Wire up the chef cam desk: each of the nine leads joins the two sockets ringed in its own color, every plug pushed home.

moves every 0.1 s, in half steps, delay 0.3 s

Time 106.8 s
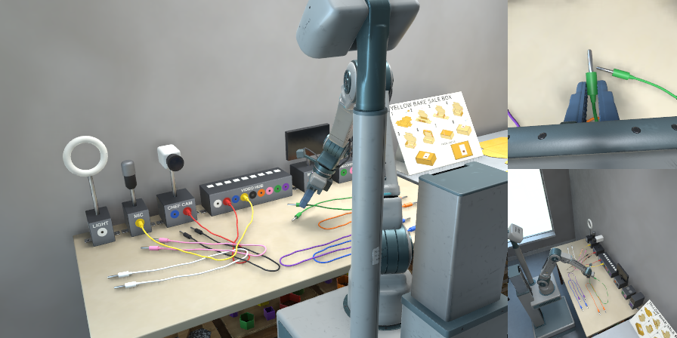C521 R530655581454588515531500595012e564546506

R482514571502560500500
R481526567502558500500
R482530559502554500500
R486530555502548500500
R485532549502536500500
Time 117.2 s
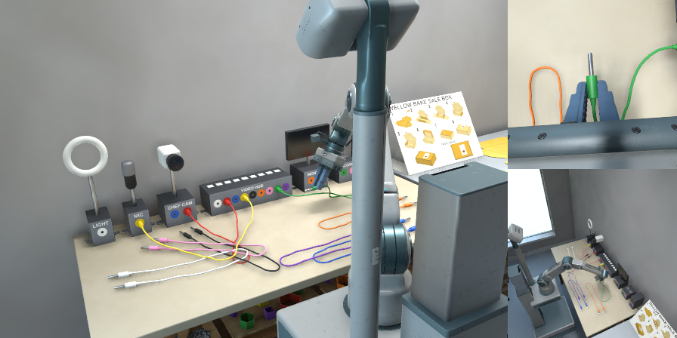C521 R548651601453586481464500593012e573564532

R556498551502558500500
R555500549502558500500
R557500548500556500500
R557504548500556500500
R555508549500556498500
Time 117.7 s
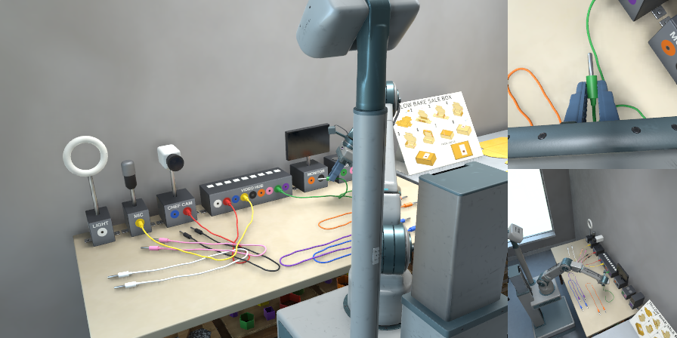C521 R562650614450586508515500599012e577563530

R553510547500558500500
R553514549502558500500
R555522547502556500500
R551526547500556500500
R546532550500552500500
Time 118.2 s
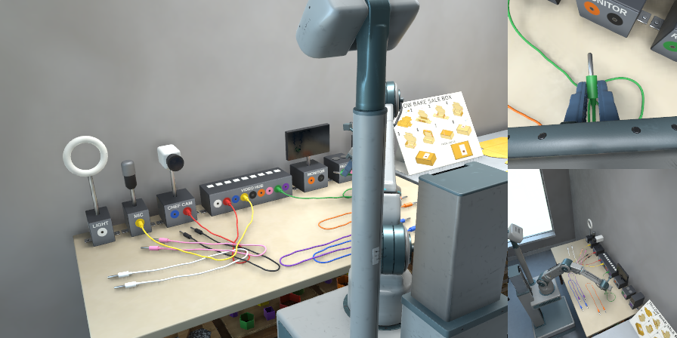C521 R577652627460586531563501578012e578564532

R536538553500544498500
R521538551502528498500
R504534544502514500500
R496524531
R495514519500502500500
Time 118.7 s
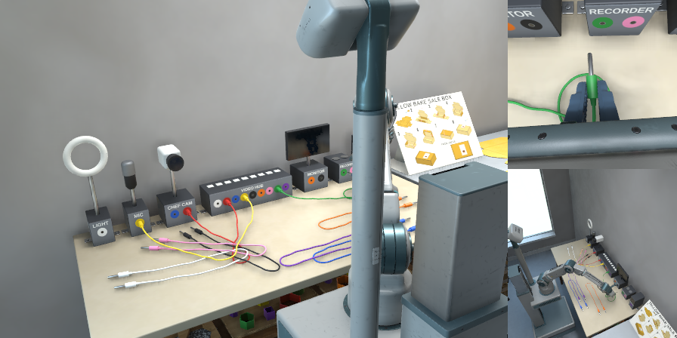C521 R587662641477586545589500545012e576572539

R497506508
hold
hold
R497498505
R494498513502502500500e487508506
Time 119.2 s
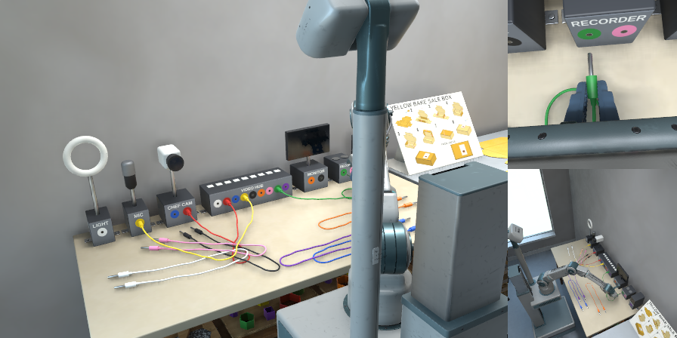C521 R587665645478586545590500543012e575577542

R492498517
R490498518
R494498515
R494500513
R493500511
R493500511
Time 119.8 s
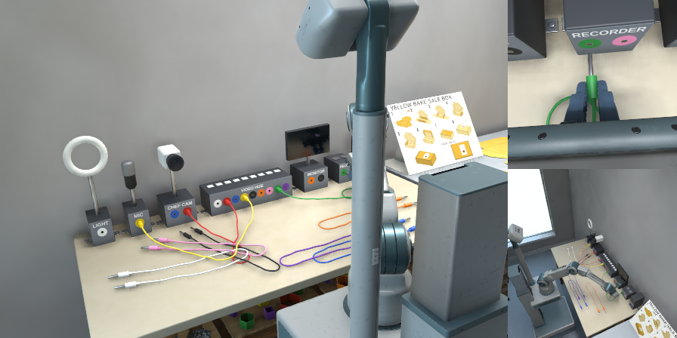C521 R585664649478586546591500542012e573579544

R494500513
R492500517
R489498520
R489498522
R487498524
